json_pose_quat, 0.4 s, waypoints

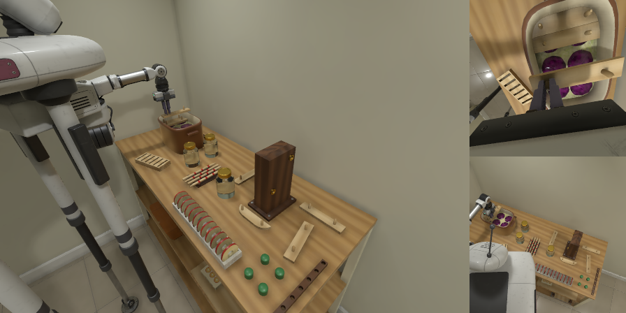R 756 155 1027, -1 0 -100, 92 -40 -1, 9. Base. Camera -151 -748 1456, 75 40 -53, 44 -90 -4
{"arm": {"position": [0.756, 0.155, 1.027], "rotation": [0.005, -0.837, -0.547, 0.004], "gripper": 0.009}, "base": [0.000, 0.000, 0.000]}

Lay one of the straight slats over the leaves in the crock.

{"arm": {"position": [0.774, 0.181, 1.006], "rotation": [0.005, -0.839, -0.544, 0.000], "gripper": 0.000}}
